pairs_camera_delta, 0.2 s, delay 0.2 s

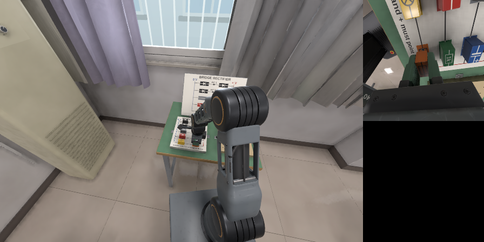R 86 123 770, 0 68 73, 17 -72 67, 18. Base. Camera 1529, 0 -68 -73

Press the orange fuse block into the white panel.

position x=+1 y=+5 z=+7 grip=-9 | base forward=+0 left=+0 turn_left=+0.0
